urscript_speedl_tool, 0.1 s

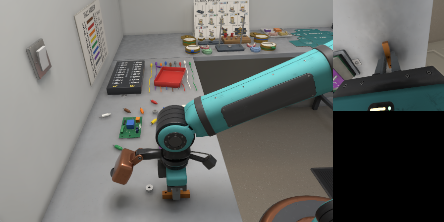R 7 553 419, 0 100 0, 2 0 -100, 13. Base. Camera 1372, -2 56 83, 100 4 0

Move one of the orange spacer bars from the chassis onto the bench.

speedl(in_tool([-0.002, -0.005, 0.000, 0.00, 0.00, 0.00]), a=5)
rq_move(197)
set_base([0.000, 0.000, 0.00])
